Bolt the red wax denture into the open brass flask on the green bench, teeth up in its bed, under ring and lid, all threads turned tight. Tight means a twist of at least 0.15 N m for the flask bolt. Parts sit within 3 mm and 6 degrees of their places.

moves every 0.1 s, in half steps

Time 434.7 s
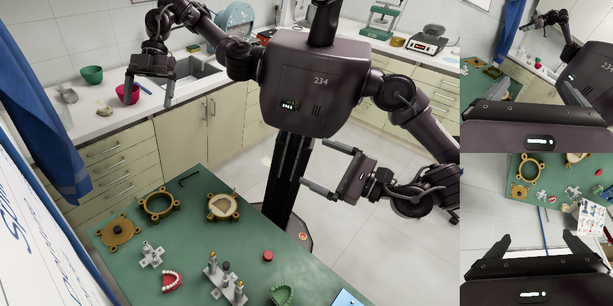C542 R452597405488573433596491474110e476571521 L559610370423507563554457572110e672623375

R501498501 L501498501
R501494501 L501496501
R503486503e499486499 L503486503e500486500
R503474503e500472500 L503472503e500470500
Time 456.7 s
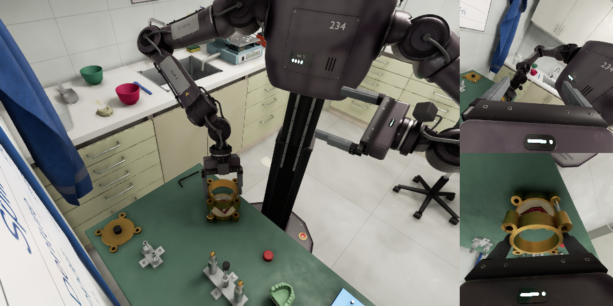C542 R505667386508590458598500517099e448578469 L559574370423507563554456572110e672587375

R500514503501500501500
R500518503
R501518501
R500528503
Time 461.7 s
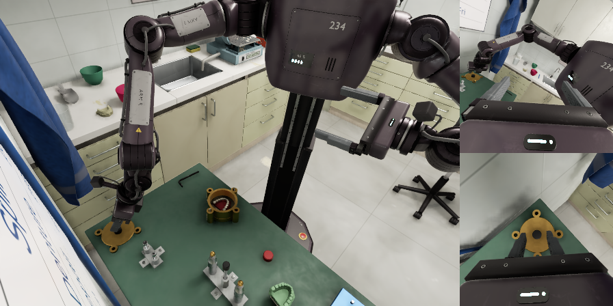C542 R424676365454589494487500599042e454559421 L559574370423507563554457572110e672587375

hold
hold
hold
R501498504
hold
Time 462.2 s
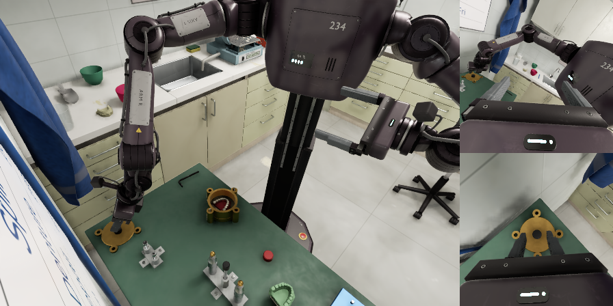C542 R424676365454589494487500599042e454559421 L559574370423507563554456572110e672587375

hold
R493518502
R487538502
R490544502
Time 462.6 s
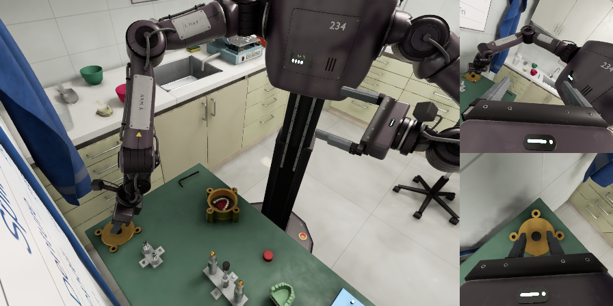C542 R423680365454589494487500599042e455562420 L559574370423507563554457572110e672587375

R497538500
R500522503500500503500
hold
hold
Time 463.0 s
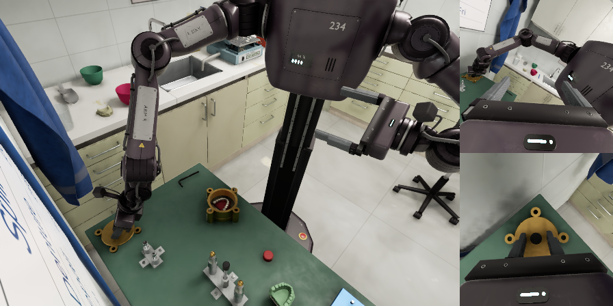C542 R422686365453588494487500599042e457566418 L559574370423507563554456572110e672587375

R501496501499500499460
R501498501499500499460
R501498501500500500460
hold
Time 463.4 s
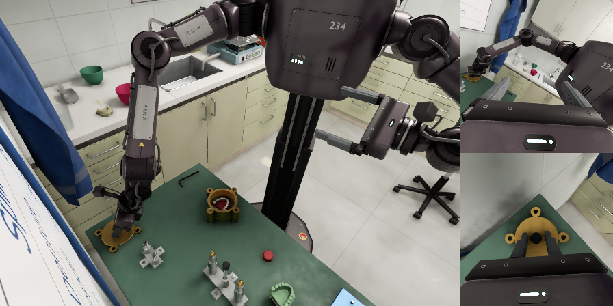C542 R422686365454588494487500599027e457566418 L559574370423507563554456572110e672587375

R500498503500500500472
R500498503
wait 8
R499498501
hold
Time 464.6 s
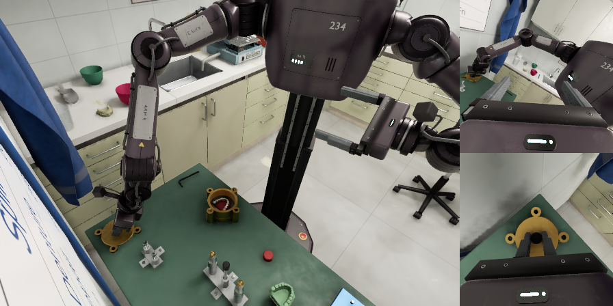C542 R422686365454588494487500599022e457566418 L559574370423507563554456572110e672587375

hold
hold
R504474504500498500500
R516450507500496500500
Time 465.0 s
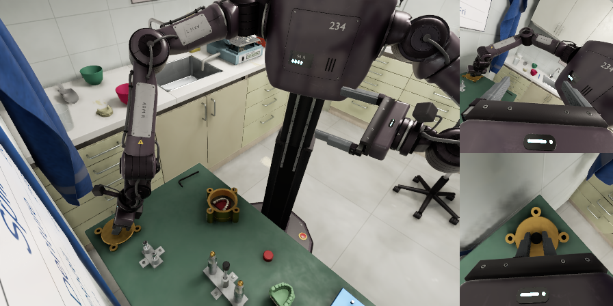C542 R422682365454588493486500599022e456565418 L559574370423507563554456572110e672587375

R541436512500490500500e479446519
R574434521500482497500e481444523
R590436525500478497500e481444526
R594442526501476499500e486458523
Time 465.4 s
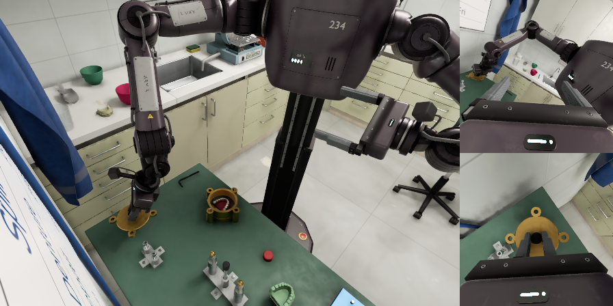C542 R438669369457589487472500596022e451552425 L559574370423507563554456572110e672587376

R597454526501474499500e490470516
R599464524501474499500
R602478526501474499500
R605488526499472499500
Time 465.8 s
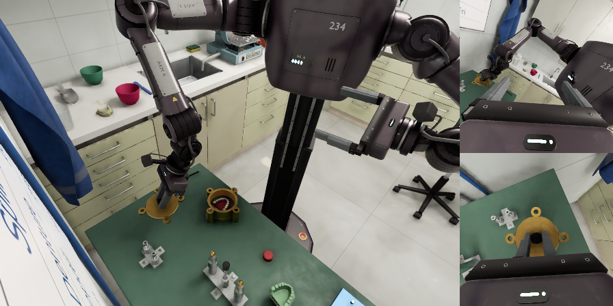C542 R460663375461590479453500588022e450546427 L559574370423507563554456572110e672588375

R607494528500472500500
R608496529500472500500
R608498529499472501500
R605498529499472501500
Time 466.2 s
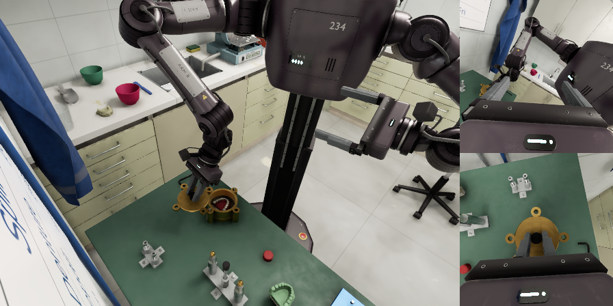C542 R484663381466589471435500576022e453548421 L559574370423507563554456572110e672588375

R602500529499472501500
R595504528497474503500
R574514521499482501500
R550518515499488501500
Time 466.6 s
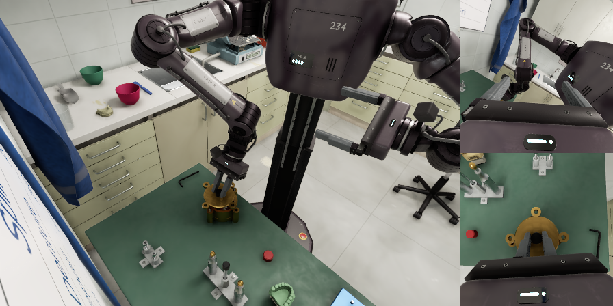C542 R502665386470589464423500564022e463555409 L560574370423507563555457572110e672588375

R523510508
R506502506500498500500
hold
hold
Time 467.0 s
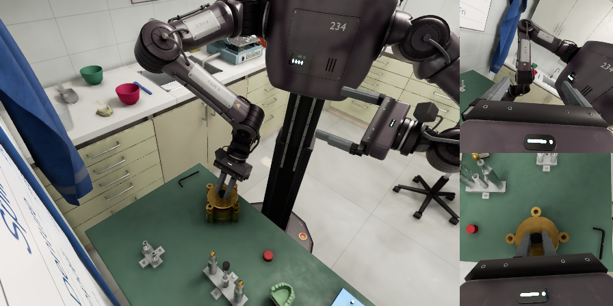C542 R504667386471588464422500562022e465558407 L559574370423507563554456572110e672588375

hold
hold
R501506504
R501516504
R501518504
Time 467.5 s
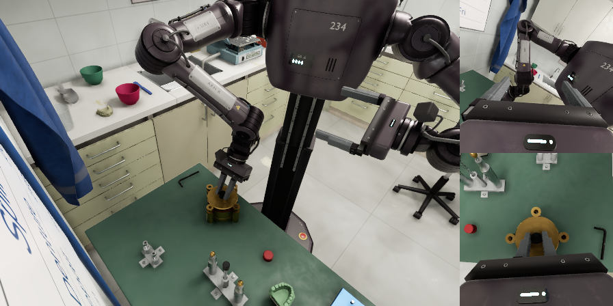C542 R504669386471588464422500563022e465559406 L559574370423507563554456572110e672588375

R499516504500500500515
R500510503
R500500503
hold
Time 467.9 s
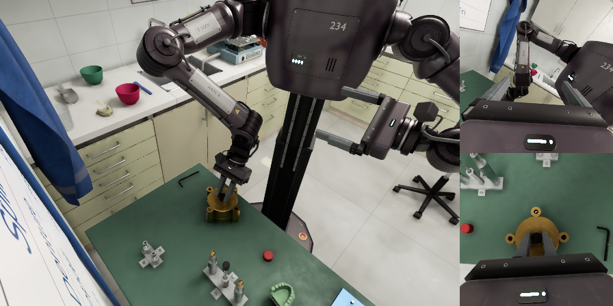C542 R504671386471588464422500562030e466560406 L559574370423507563555457572110e672588375

hold
hold
hold
hold
R499476501
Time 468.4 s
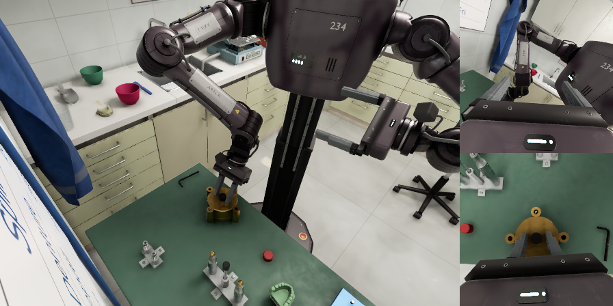C542 R504671386471588464422500563037e466560406 L559574370423507563554456572110e672588375

R494456497500504497488
R471466475503512491500
R448486453505522483500
R437498442507526479500
